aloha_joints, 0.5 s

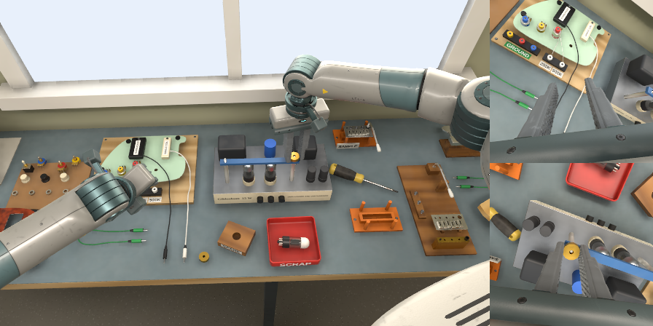R joints 94 3 -103 69 -81 80 -129, 675 56 167, 0 0 -100, -23 97 0, 24. L joints 47 80 -53 132 -130 67 97, 560 423 193, 61 1 -79, 52 -76 40, 44. Torso joints 794. Base. Camera 39 163 957, 61 2 -79, 0 -100 -3
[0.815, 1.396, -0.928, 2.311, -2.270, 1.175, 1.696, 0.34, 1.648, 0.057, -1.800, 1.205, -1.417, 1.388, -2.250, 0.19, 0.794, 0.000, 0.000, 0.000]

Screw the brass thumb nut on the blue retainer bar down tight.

[0.814, 1.396, -0.928, 2.310, -2.271, 1.173, 1.696, 0.34, 1.682, 0.049, -1.863, 1.208, -1.361, 1.342, -1.005, 0.00, 0.794, 0.000, 0.000, 0.001]
